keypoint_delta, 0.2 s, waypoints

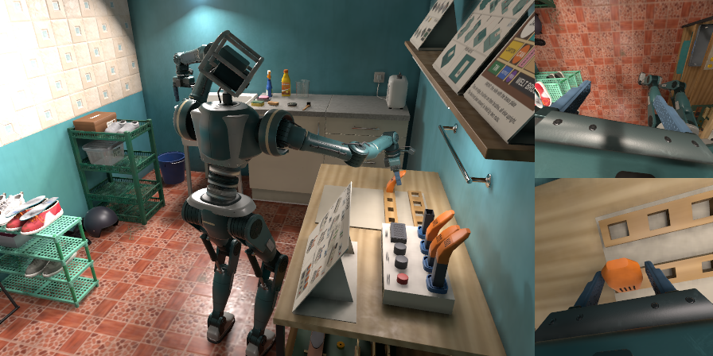R 600 774 1595, 28 96 -6, -24 1 -97, 70. L -439 458 1952, 0 100 0, 87 0 -49, 110. Base. Camera 870, -1 43 90, 100 3 0

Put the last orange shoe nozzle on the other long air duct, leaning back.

R501499500492501474505501526 L500500500 B500500500
